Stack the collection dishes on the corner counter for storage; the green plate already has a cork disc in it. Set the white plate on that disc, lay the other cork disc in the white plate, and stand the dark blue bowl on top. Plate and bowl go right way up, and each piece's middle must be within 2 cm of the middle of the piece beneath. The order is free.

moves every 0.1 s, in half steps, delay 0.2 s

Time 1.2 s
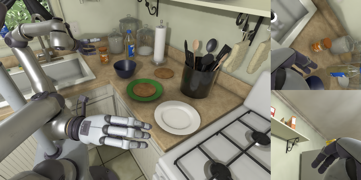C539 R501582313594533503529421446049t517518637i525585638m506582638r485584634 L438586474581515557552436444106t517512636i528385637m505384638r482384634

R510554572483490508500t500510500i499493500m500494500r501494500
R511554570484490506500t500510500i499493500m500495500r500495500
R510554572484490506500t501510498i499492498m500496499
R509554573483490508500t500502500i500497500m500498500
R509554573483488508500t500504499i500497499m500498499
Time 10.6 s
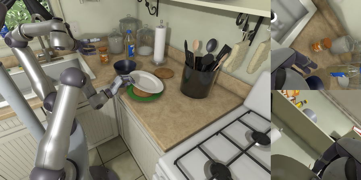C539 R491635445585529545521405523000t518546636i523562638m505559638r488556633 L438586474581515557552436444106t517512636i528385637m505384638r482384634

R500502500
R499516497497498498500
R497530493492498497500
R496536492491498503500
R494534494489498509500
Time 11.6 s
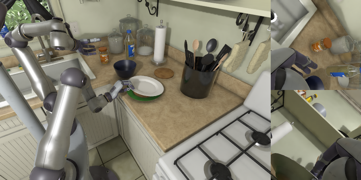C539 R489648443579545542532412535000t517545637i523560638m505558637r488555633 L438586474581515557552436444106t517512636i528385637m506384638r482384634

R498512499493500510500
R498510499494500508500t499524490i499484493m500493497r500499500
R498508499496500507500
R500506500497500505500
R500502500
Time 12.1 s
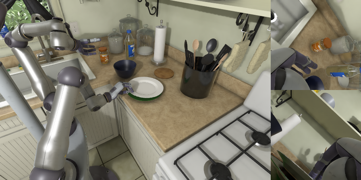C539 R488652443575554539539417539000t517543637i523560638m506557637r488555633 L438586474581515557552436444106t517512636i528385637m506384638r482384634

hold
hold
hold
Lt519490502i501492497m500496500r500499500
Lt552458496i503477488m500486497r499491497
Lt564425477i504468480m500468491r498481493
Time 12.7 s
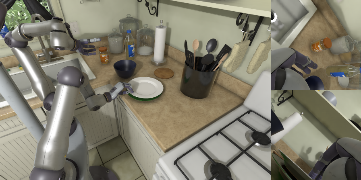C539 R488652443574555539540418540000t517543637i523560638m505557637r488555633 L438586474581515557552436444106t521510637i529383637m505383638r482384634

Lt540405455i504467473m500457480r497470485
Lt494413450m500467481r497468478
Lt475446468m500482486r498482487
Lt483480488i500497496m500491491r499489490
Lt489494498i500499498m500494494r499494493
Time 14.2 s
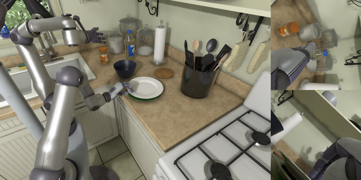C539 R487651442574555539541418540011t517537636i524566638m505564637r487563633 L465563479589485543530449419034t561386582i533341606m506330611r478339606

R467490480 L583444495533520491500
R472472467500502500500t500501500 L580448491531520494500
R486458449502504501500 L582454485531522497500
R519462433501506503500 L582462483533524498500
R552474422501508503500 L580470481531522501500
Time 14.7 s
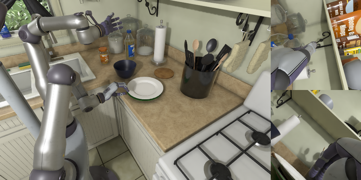C539 R479646433574555538541418539013t517536637i524566638m505566637r487566633 L488547476594469518510474404034t561386582i533341606m505330611r478339606

R570480417501508503500 L579478479529522503500
R573482417501508503500 L578484478530522506500
R574484415501508503500 L576496476530522508500
R571484420501508503500 L572502476529522510500
R572484418502510501500 L571512478527520513500
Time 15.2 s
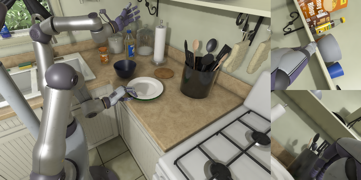C539 R499640408575557533547419535013t517537637i524566638m506566637r487566633 L512543469595474486487505401034t561386582i533341606m506330611r478339606

R573484417500510500500 L568520478528520516500
R572484418499508502500 L564530480528520516500
R572482418501508503500 L562538484527518518500
R571482415501510503500 L559548487526516522500
R569482419502510501500 L554552491525516524500
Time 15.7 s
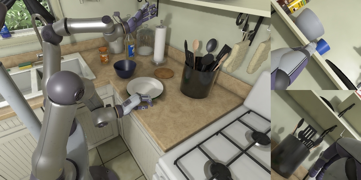C539 R517635388576559528551420531013t517537637i524566638m505566637r487566633 L529550463594494465468524409034t561386582i533341606m506330611r478339606

R572482418502510501500 L549558495523516523500
R572484418501508503500 L546564500522514524500
R572482418501508503500 L542570502523512527500
R567484422502508501500 L537574510523510527500
R558486431502508501500 L532580517522508529500
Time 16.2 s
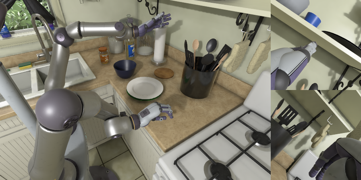C539 R538630363577560522555421526013t517537637i524566638m505566637r487566633 L543570461584528454446534423034t561386582i533341606m505330611r478339606

R546490446501506503500 L527580518522508529500
R534490460 L522582524520506531500
R523494472500504500500 L517584528520504531500
R513496485 L511586534520504531500
L509586537519504532500
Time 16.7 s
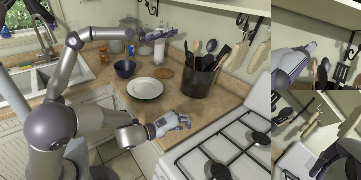C539 R548628351577561519557421523013t517537637i524566638m506566637r487566633 L548591467570556456433531432034t561386582i533341606m506330611r478339606

L504582541518500534500
L499584545518498534500
L493582546519498532500
L488580550519498532500
L484574552518496534500
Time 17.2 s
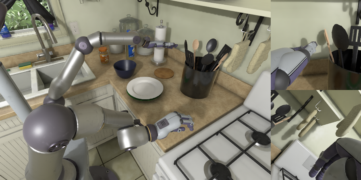C539 R549628350577561518557421523013t517537637i524566638m506566637r487566633 L547616479548582468425519437034t561386582i533341606m505330611r478339606

L479574556518494534500
L475570558518492534500
L473566559517492533500
L468562558518492531500
L465560559518492531500
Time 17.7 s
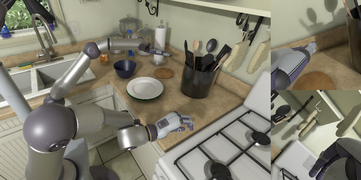C539 R549628350577561518557421523013t517537637i524566638m505566637r487566633 L540636495520597484424505435034t561386582i533341606m505330611r478339606

L469564556516490530500
L478568555514490526500
L498564539510496514500
L511560527504500505500
L516546516502500501500
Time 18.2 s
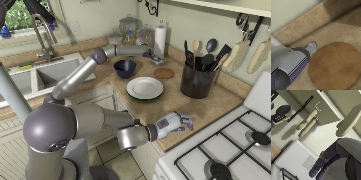C539 R549628350577561518557421523013t517537637i524566638m505566637r487566633 L533654509498600497429496430034t561386582i533341606m506330611r478339606

L514534512
L507518507
hold
hold
hold
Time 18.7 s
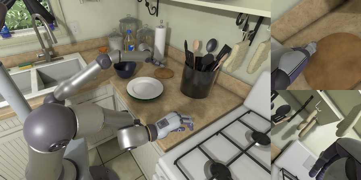C539 R549628350577561518557421523013t517537637i524566638m505566637r487566633 L535662512497600498429496430034t561386582i533341606m506330611r478339606

L500500500
L500506500
L500510500
L500510500
L500510500
L502512501
L502512501
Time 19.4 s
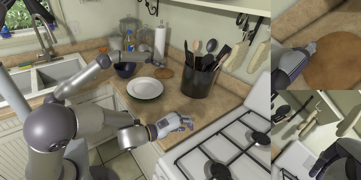C539 R549628350577561518557421523013t517537637i524566638m506566637r487566633 L535664512497600498429496430034t561386582i533341606m506330611r478339606

L500510500
L498510499
L500510500
L500512500i500502502
L500516500
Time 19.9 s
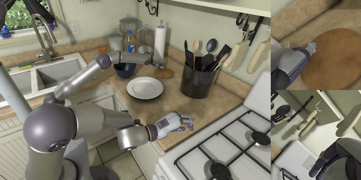C539 R549628350577561518557421523013t517537637i524566638m505566637r487566633 L535666512498600498429497430034t561386582i534341605m506330611r478339606

L500498500500500500500i500502501
L498496499499500502500i500502502
hold
Li500499500
hold
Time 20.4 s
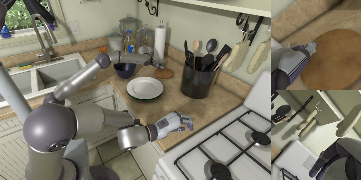C539 R549628350577561518557421523013t517537637i524566638m506566637r487566633 L536667512498600498429498429034t561386582i534341605m506330611r478339606

Li500501502
L498502499499500502500i500500499
L498506499i500501501
L498510496498500503500
L500506486498502503500i500501501
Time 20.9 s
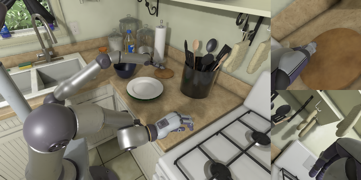C539 R549628350577561518557421523013t517537637i524566638m505566637r487566633 L535667512498600498429497430035t561386582i534339603m506330611r478339606

L503504471495506504500i500503503m500501501
L507504454494508506500i499504505
L509504441496512507500i499504505m500501501
L507504432494514508500m500500499
L506504430493516510500i499504505m500501500
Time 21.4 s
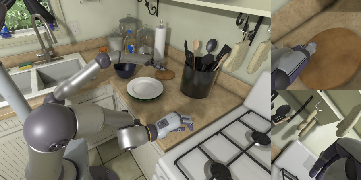C539 R549628350577561518557421523013t517537637i524566638m505566637r487566633 L537667504496600496425494434035t561386582i534339602m505329610r478339606

L505504428493516510500i499505506m500501501
L500504428494516508500
L496506427494516508500m500502502
L495506429493516510500m500502502
L493506428493516510500i499505506
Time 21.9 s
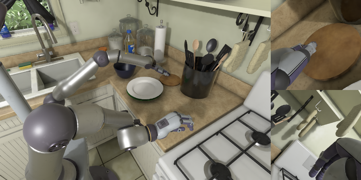C539 R549628350577561518557421523013t517537637i524566638m505566637r487566633 L538665486492599494418490444035t561386582i534339603m505329609r478339606

L490506426494514508500i499505507m500500501
L490506426496514509500i499506507
L491508427496516509500i499506507m500503504
L496508427497514508500m500505507
L500508428497514508500
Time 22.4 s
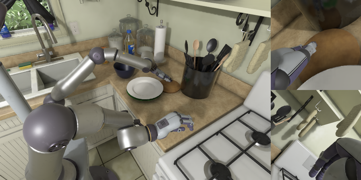C539 R549628350577561518557421523013t517537637i524566638m505566637r487566633 L537664465488599494411487456035t561386582i533341605m505328608r478339606

L506510430497514508500m500505506
L512510428497514508500m500503504
L515510428498514506500
L514510430498514506500
L508510431497514508500i500503503m500503504
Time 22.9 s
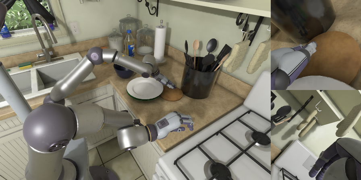C539 R549628350577561518557421523013t517537637i524566638m505566637r487566633 L541663447488599495407487466033t561386582i533343607m505330611r478339606

L502510429498514506500m500502502
L493510428498514506500i500502503m500502502
L485508429498514506500i499503504
L475506433499514504500m500501500
L466506436499514504500i500502503m500503502
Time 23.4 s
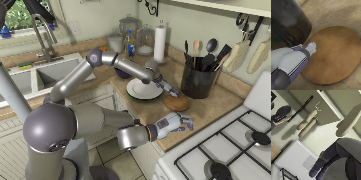C539 R549628350577561518557421523013t517537637i524566638m506566637r487566633 L540663429487599496404486476033t561386582i533341606m506331612r478339606

L460506442499514504500i500502503m500502501
L454506447501512503500i500503504
L447506453499510502500i499505506m500500501
L442506457499508502500i499505506m500499500
L440506460500508500500
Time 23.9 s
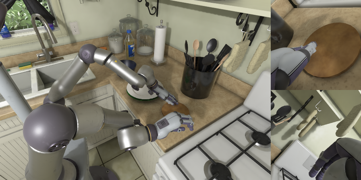C539 R549628350577561518557421523013t517537637i524566638m506566637r487566633 L530664416487599498402487485033t561386582i533341606m506332613r478339606

L436506462500506500500i499505505m500501501
L436506466500504500500i499505505m500501500
L434506470500504500500i499504503
L436506474500502500500i500500499m500499500
L439508476500500500500i500499498m500499499
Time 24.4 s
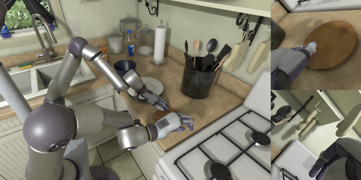C539 R549628350577561518557421523013t517537637i524566638m505566637r487566633 L514664407490600499401490489031t561386582i533345609m505332612r478339606

L450506481498502499500i500500499m500500501
L460504485498502499500m500501501
L467506488i500500501m500500499
L473508489500500500500i500498499
L484508494
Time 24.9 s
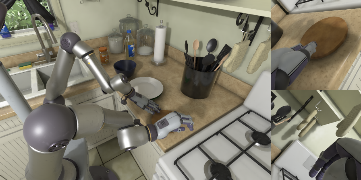C539 R549628350577561518557421523013t517537637i524566638m505566637r487566633 L501665401493600499401493490033t561386582i533343606m505331612r478339606

hold
Li500500501
hold
L502498501
L507482500i500500499
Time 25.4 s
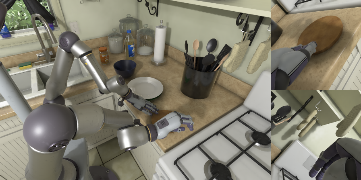C539 R549628350577561518557421523013t517537637i524566638m506566637r487566633 L500665401493600499401493490034t561386582i534340604m506330611r478339606

L517466500500502500500i500501500
L538472494500506500500i500499499
L558490493502508501500i500501501
L568500492502510501500
L570500492500510500500i500501501
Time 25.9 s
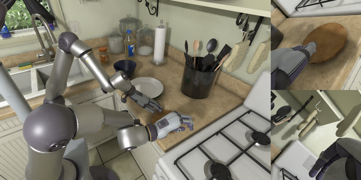C539 R549628350577561518557421523013t517537637i524566638m505566637r487566633 L508660400492600499401492493034t561386582i534340604m506330611r478339606

L568500492500508500500
L568500492501508498500
L559506494501508498500
L548512496501508498500
L528516497
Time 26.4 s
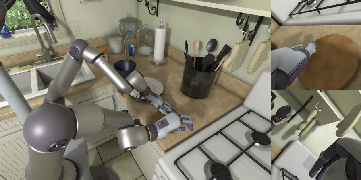C539 R549628350577561518557421523013t517537637i524566638m505566637r487566633 L526661398492600500400492502034t561386582i533341606m505330611r478339606

L510516499
L503516499
L500516500
L500510500
hold
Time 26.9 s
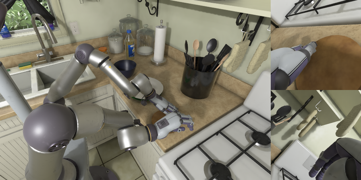C539 R549628350577561518557421523013t517537637i524566638m506566637r487566633 L530665398493600500400493504034t561386582i534341605m506330611r478339606

hold
hold
L500506500i500501502
L498508499
L489506495
L478504490i500503504
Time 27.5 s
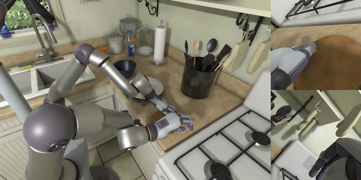C539 R549628350577561518557421523013t517537637i524566638m506566637r487566633 L530666398493600500400493504035t561386582i534340603m506330611r478339606

L469506482
L461506479i500503504m500501502
L460506478i500504504m500501502
L460508478
L460508478
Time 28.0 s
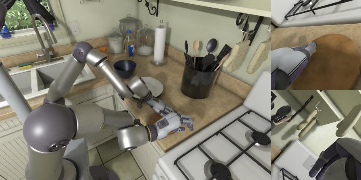C539 R549628350577561518557421523013t517537637i524566638m505566637r487566633 L523666394494600500400494503035t561386582i534340604m506329610r478339606

L461508479
L466508482
L471508485
L475508488
L481508489i499504504
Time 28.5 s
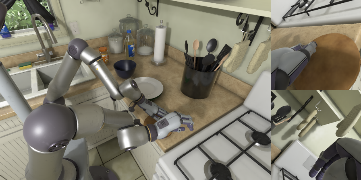C539 R549628350577561518557421523013t517537637i524566638m505566637r487566633 L515666389494600500400494503035t561386582i534340604m506329610r478339606

L486508493i499504505
Li500502503
Lm500502503
Li499504505
Rt500497500i500503500m500504500r500504501 L498504499i499505506m500502502
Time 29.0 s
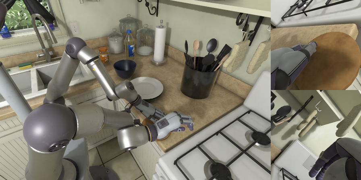C539 R549628350577561518557421523013t517537637i524566638m506566637r487566633 L512666387494600500400494503035t561386582i534340604m506329609r478339606

Rt500491500i501509500m500509500r499509501 L498478499
R496502502t500490500i501510500m500510500r499511500 L499450504m500502503
R478510512501504498500t500492500r499507500 L504436527497500501500i500500501m500501500
R457522524499508497500 L511436556493498496500i500497497m500499498
R438532538501512496500i500501500 L514454584491496492500
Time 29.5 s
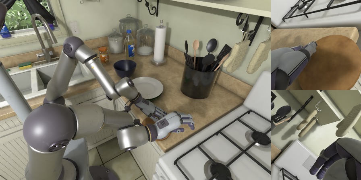C539 R547629351578561518557421522032t516527637i525576638m506576637r486577634 L512657390494600499400494503032t561386582i533344609m505330612r478339606

R425540544501514496500 L513474603489494491500i500498498
R421542546499516494500 L509482612489494488500i500498498
R419542545500516493500 L503482610490494486500i500500499
R418542546500516493500 L494482609492494487500
R417542548499516494500 L487480612493492488500
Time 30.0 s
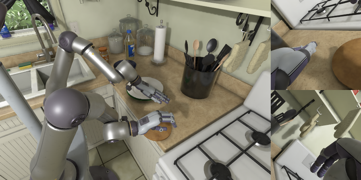C539 R527638362582556508555418514034t516526637i525577638m506577637r486578634 L515649416504599489400504499035t561386582i534341605m505329610r478339606

R422540544499514494500 L482482606496492488500
R422542544499514494500 L477482603496494488500
R433538539501514496500 L474484589498494489500
R442534536501512496500 L473484580499496490500
R451532530501510496500 L469484578499496490500
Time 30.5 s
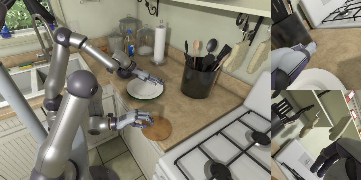C539 R508648372585552497552415508034t516526637i525577638m505577637r486578634 L511644442516598485401515493034t561386582i533342605m506329610r478339606

R464536524501508498500 L461482587499496490500
R478542519500508500500 L452480593499496490500
R495538511 L443480589499496490500
R505530503500502500500 L435478586503494488500
R506518499 L434476581504494486500
